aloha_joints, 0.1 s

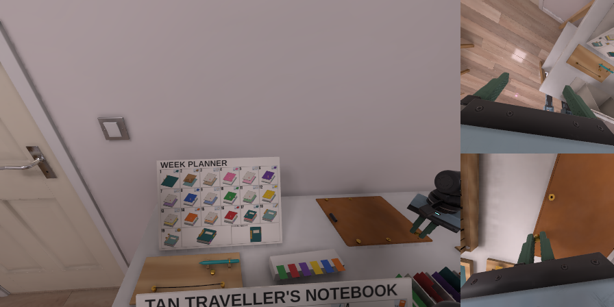R joints 118 86 -116 59 103 -71 -135, 348 -749 52, 1 2 -100, 96 27 1, 13. L joints 1 133 32 102 129 -84 31, 451 345 350, 0 0 -100, 0 -100 0, 110. Torso joints 429. Base. Camera 188 -28 565, 83 -27 -49, -31 -95 0
[0.016, 2.327, 0.563, 1.783, 2.245, -1.459, 0.540, 1.00, 2.055, 1.505, -2.024, 1.025, 1.803, -1.244, -2.364, 0.11, 0.429, 0.000, 0.000, 0.000]

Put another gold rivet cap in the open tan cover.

[0.017, 2.326, 0.562, 1.784, 2.245, -1.460, 0.540, 1.00, 1.983, 1.448, -2.034, 0.866, 1.902, -1.209, -2.486, 0.00, 0.429, 0.000, 0.000, 0.000]
